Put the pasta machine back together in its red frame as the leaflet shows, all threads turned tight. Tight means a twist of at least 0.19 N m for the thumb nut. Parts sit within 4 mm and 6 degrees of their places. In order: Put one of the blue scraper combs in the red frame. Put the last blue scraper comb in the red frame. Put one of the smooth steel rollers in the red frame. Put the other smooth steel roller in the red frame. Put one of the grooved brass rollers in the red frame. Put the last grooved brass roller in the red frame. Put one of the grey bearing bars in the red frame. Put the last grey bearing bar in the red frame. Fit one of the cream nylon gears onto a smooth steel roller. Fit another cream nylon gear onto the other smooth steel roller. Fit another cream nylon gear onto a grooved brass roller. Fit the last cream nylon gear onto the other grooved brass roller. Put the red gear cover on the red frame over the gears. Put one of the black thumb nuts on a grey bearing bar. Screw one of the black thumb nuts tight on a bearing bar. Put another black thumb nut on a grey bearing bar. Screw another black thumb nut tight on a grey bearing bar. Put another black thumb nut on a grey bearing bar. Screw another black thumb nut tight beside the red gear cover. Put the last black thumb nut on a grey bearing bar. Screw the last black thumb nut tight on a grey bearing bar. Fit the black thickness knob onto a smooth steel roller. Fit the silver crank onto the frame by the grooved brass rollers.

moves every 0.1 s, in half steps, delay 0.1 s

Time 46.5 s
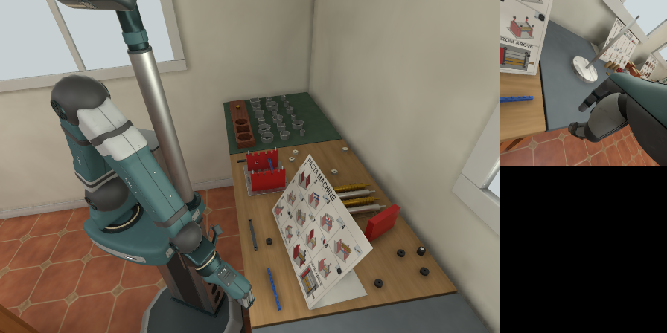C539 R479677331505600499580495440013t515527624i515567625m507544574e412552373

B509499484
R501498502
B503499505
B507499515
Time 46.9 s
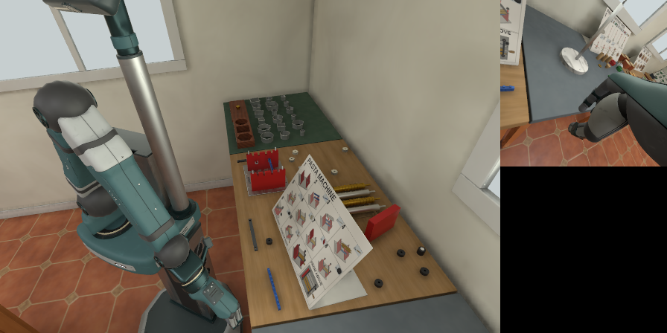C539 R473677323505600499577495436013t515527624i515567625m507544574e409552368

B513499528
R498502497 B518499542
B523500555
R501500502 B526500566
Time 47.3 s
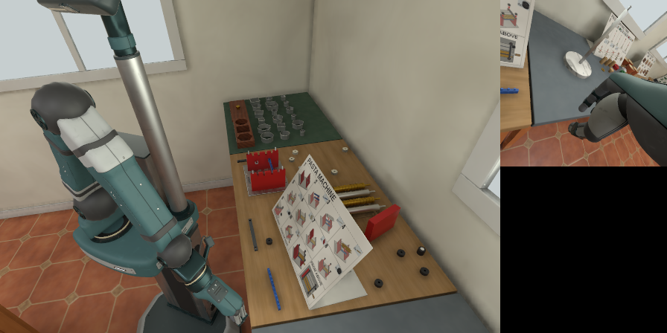C539 R477677325505600500582495443013t515527624i515567625m507544574e409552364

R501500502 B530501574
B533502582
B535502588
B536503590
